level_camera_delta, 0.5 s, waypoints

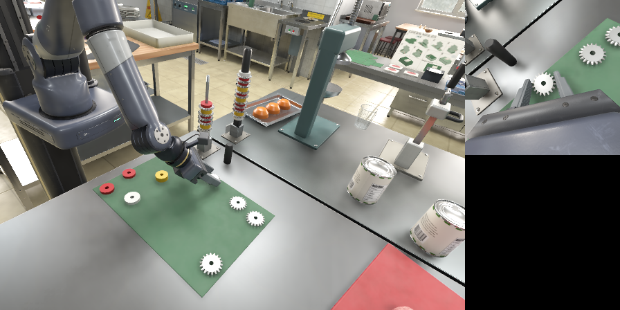R -2 495 539, 65 71 28, 40 -1 -92, 47. Base. Camera 512, 7 61 79, 99 -11 0

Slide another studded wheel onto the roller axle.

R500462502500500500496 B500500500
